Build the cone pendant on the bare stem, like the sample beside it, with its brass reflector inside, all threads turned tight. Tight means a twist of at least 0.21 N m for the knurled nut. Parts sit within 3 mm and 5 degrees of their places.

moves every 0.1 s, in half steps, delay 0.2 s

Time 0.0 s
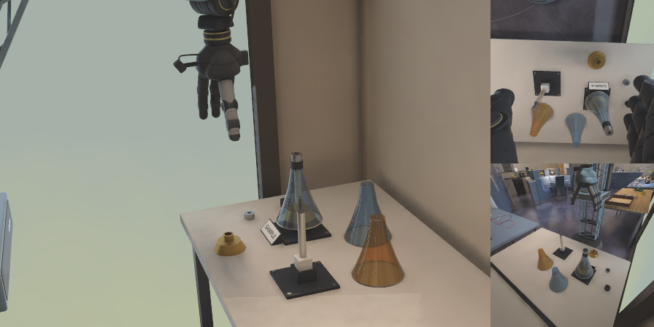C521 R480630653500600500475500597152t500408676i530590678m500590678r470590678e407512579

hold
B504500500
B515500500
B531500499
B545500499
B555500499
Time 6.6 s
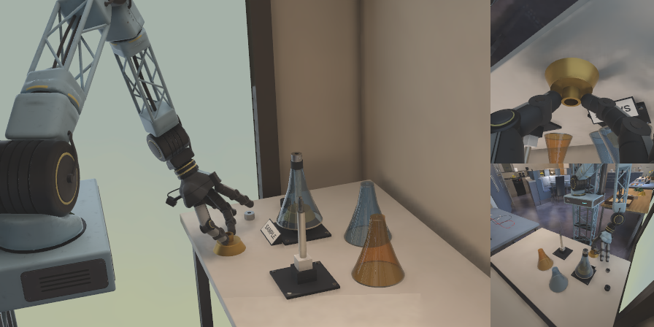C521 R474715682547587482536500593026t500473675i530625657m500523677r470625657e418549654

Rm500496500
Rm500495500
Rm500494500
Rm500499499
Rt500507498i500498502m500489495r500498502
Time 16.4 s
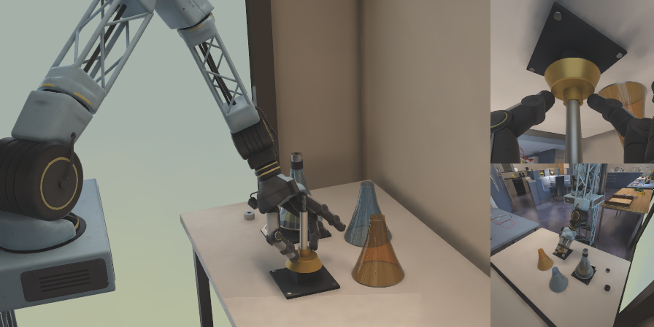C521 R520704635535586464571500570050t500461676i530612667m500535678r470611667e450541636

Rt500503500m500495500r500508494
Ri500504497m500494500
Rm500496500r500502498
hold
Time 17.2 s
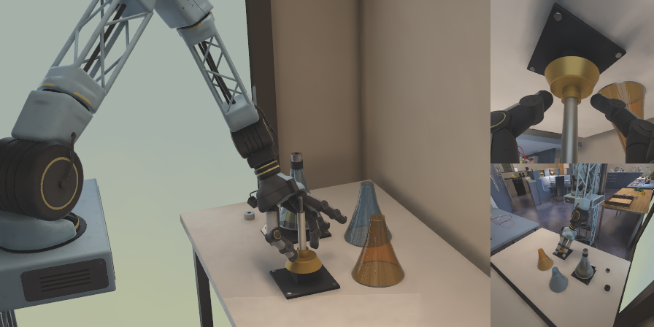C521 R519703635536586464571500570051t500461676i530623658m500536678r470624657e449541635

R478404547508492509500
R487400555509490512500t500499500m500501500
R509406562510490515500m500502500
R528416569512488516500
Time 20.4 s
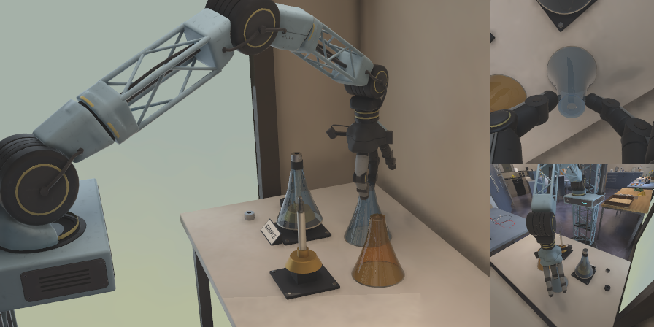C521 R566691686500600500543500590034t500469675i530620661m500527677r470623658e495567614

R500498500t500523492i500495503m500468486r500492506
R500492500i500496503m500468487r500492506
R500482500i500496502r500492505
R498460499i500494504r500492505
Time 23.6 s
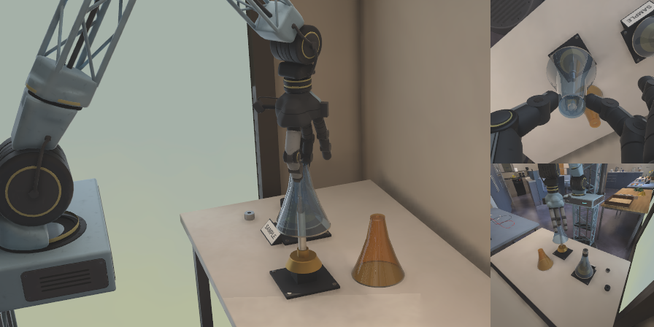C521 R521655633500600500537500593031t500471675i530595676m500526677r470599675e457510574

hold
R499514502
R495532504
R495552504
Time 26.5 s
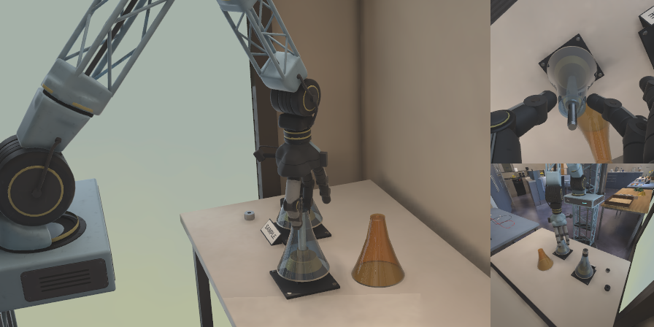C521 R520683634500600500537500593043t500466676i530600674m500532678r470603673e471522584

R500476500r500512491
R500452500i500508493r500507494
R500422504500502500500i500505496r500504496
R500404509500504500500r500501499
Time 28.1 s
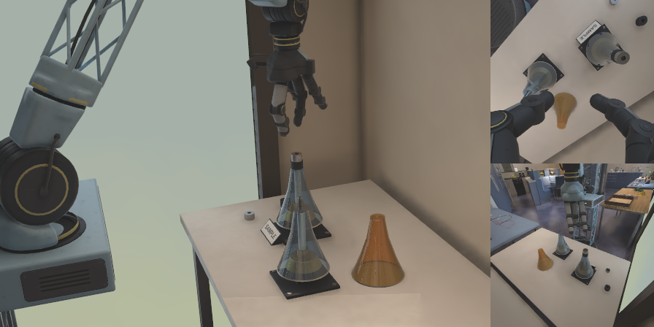C521 R518640673499600499549501587048t500463676i530624657m500535678r470621660e457515591

R493550602503508499500
R494558600503508499500
R495566598501508498500
R493568595501508498500
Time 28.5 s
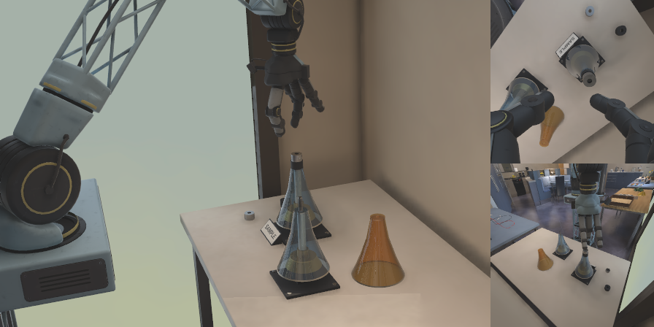C521 R517649695499600499554501584048t500463676i530624657m500535678r470621660e463526606

R493572590501508498500
R495576587503508499500
R496582580503506499500
R495586578503506499500
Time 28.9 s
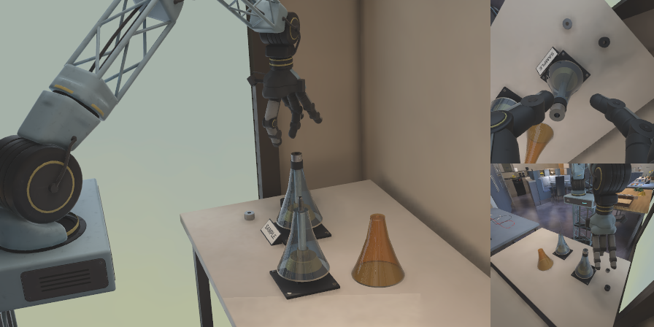C521 R516663714499600499559501581048t500463676i530624657m500535678r470621660e466541623

R496590573501506498500
R497594567502506497500
R499600559502506497500
R498602552503506499500
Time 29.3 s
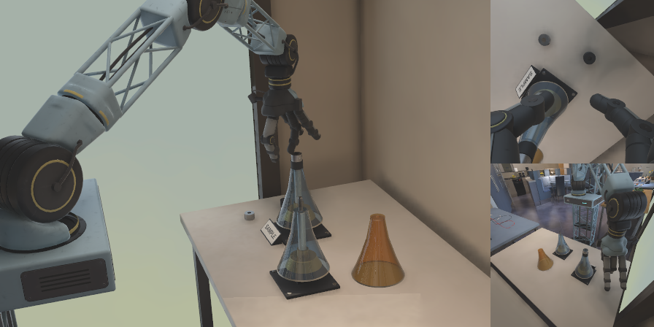C521 R515680730499600499563502578048t500463676i530624657m500535678r470621660e468559637

R498600540503504499500e510588535
R499592527
R500574512503502499500
R503554504
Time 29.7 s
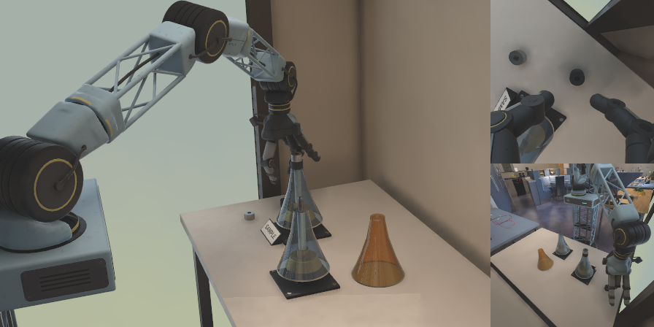C521 R514701740499600499566501575048t500463676i530624657m500535678r470621660e469578647

R503530499
R501510498
hold
hold
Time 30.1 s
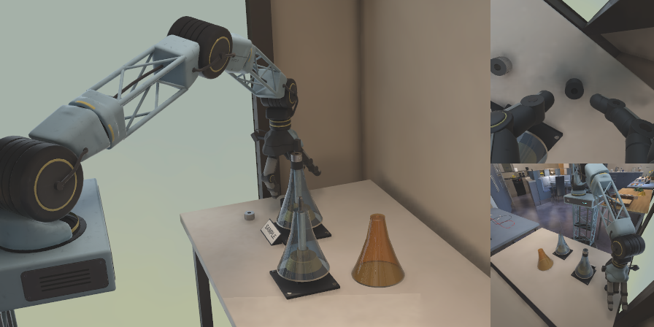C521 R514711741499600500566501575048t500463676i530624657m500535678r470621660e470587650

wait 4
R501498498
hold
hold
hold
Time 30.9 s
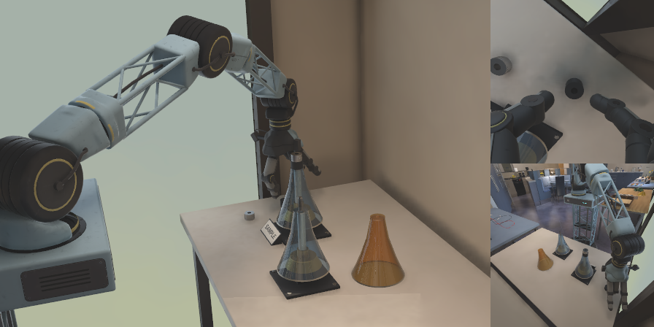C521 R515710741499600500566500575048t500463676i530624657m500535678r470621660e470587650

R503520502
R507540504t500501500m500499500r500504497
R505550503t500505500m500495500
R502542501t500508500m500492500
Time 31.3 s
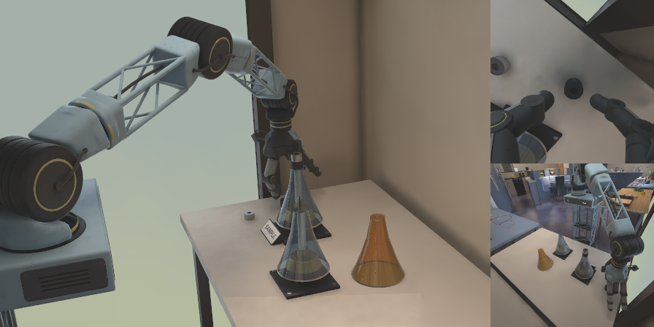C521 R515712741499600500566500575048t500463676i530624657m500535678r470621660e470588650

R498524499t500511500m500489500
R500512500t500504500m500497500
Rt500507498i500499501m500490497r500498502
Rt500501500i500500499m500499500r500500499
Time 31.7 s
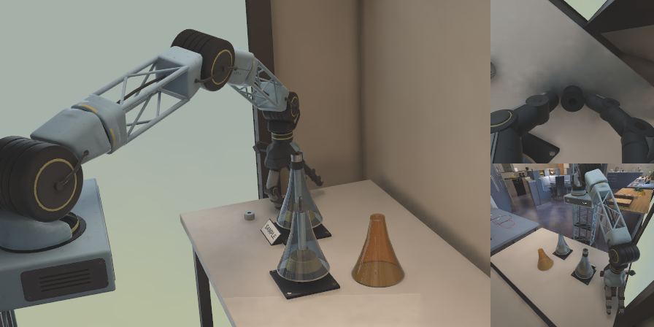C521 R516720742499600500566500575032t500471676i530624657m500526678r470624657e470595652

Rt500504501m500497501
Rt500508498i500499501m500489497r500499501
R500498500t500518493i500498502m500473488r500498502
R500490500t500525489i500495504m500462480r500495504
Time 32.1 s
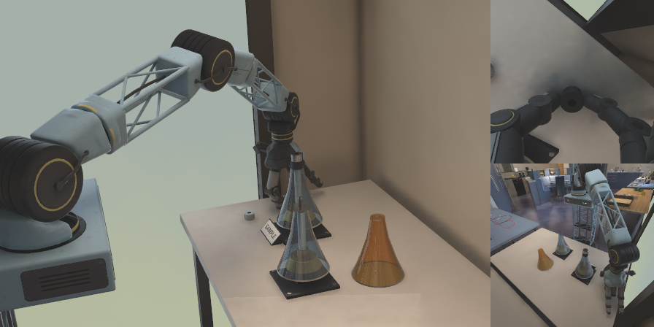C521 R516720742499600500566500575028t500473676i530621660m500524678r470621660e470595652

R501478498t500523490i500492506m500464482r500492507
R501454498t500525489i500491507m500462481r500491507
R500432496500498500500i500492506r500493505
R500408491i500492505r500495504
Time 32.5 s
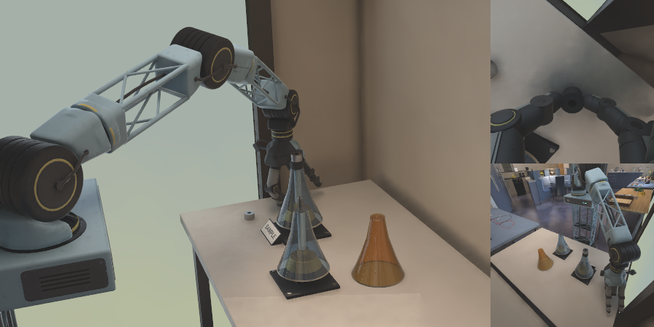C521 R516717742500600500566500575023t500476675i530615665m500522677r470616665e470594651

R502394485500498500500i500496502r500497502
R502386476500496500500
R501388466i500496502r500499501
R501390457499496502500i500493504m500461481
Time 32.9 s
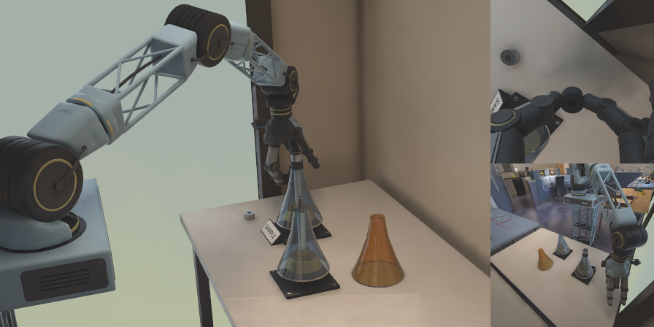C521 R516699740500600501565499576023t500476675i530607671m500522677r470608670e470581648

R504394447497494501500
R506402437497494501500i500494503
R504408427499494502500
R505416418499496502500
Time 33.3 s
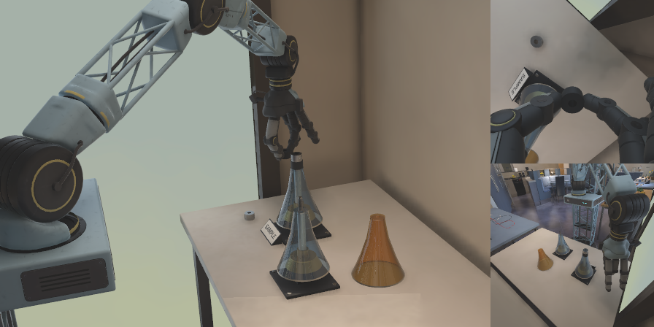C521 R516677730500600500562499578023t500476675i530601674m500522677r470608670e468561639

R506422412499496502500i500497501
R506432404497494501500
R507440398497494501500i500497501e493426418
R505450393499494502500
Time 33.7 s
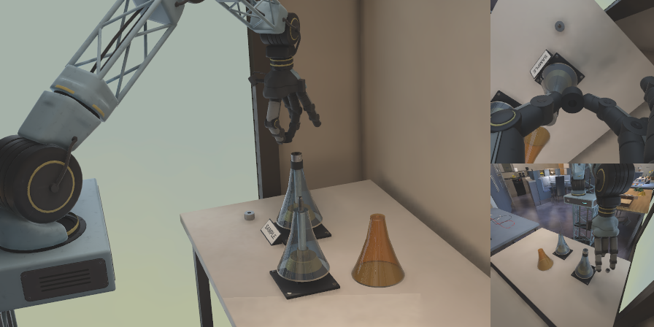C521 R517660714500600501559499580023t500476675i530597675m500522677r470608670e466543625

R507458389499494502500
R505464388499494502500
R506470387497494501500
R506478384497494501500
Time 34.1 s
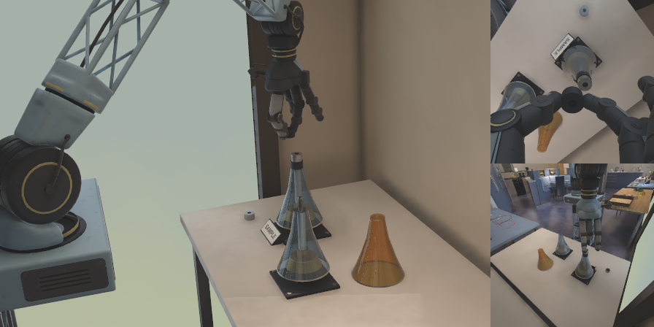C521 R518650692500600501556499583023t500476675i530595676m500522677r470608670e464528608

R506484384499496502500
R506490384499496502500
R508496383499496502500
R507504382497496501500
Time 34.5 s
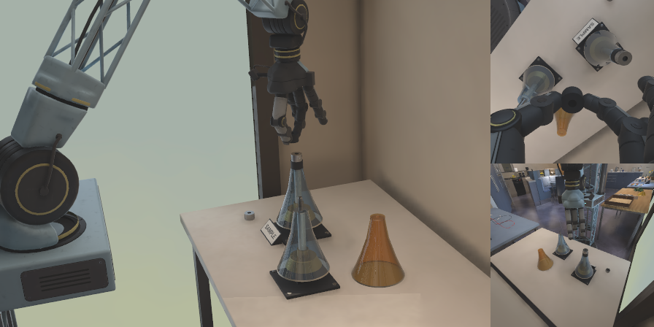C521 R519646669500600501553499585023t500476675i530595676m500522677r470608670e459517592

R506508387497496501500
R504514395
R504522411499498502500
R504530440500498500500
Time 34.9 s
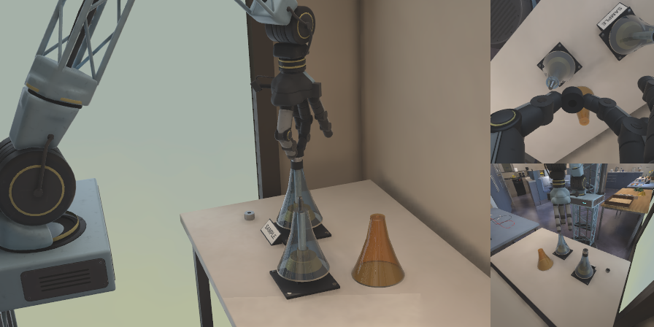C521 R520647645500600500550500587023t500476675i530595676m500522677r470608670e455511580

R502532469
R499522490
R499508497
hold
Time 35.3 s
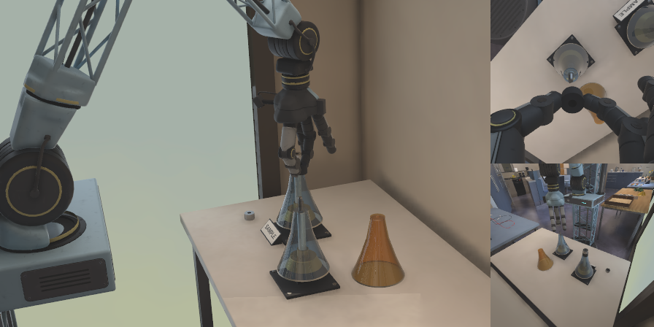C521 R520653634500600501549499587023t500476675i530595676m500522677r470608670e455509575

hold
R499518502
R496536503
R496552500
R498554499
